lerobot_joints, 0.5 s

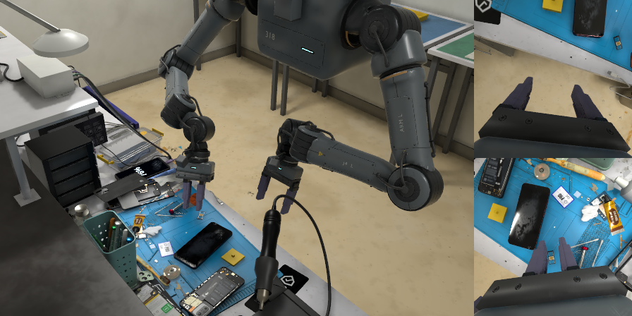R joints 24 32 -59 111 -52 -58 -99, 389 -37 64, 35 27 -90, 61 -79 0, 26. L joints 17 38 -84 129 -32 -92 -56, 204 87 55, 37 3 -93, 13 -99 2, 77. Torso joints 470. Base. Camera 946 801 910, -53 -63 -57, -76 64 1
{"right_j1.pos": 24.3, "right_j2.pos": 31.7, "right_j3.pos": -59.1, "right_j4.pos": 110.9, "right_j5.pos": -52.4, "right_j6.pos": -57.9, "right_j7.pos": -98.9, "right_grip.pos": 27, "left_j1.pos": 16.9, "left_j2.pos": 38.3, "left_j3.pos": -83.7, "left_j4.pos": 128.6, "left_j5.pos": -31.5, "left_j6.pos": -92.1, "left_j7.pos": -56.2, "left_grip.pos": 82, "t1.pos": 469.9, "forward.pos": 0.0, "left.pos": 0.0, "turn_left.pos": 0.0}

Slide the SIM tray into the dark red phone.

{"right_j1.pos": 32.6, "right_j2.pos": 13.6, "right_j3.pos": -57.6, "right_j4.pos": 87.9, "right_j5.pos": -57.8, "right_j6.pos": -58.7, "right_j7.pos": -97.6, "right_grip.pos": 100, "left_j1.pos": -2.2, "left_j2.pos": 11.9, "left_j3.pos": -48.7, "left_j4.pos": 113.2, "left_j5.pos": -9.8, "left_j6.pos": -98.8, "left_j7.pos": -94.5, "left_grip.pos": 28, "t1.pos": 469.6, "forward.pos": 0.1, "left.pos": 0.0, "turn_left.pos": 0.0}
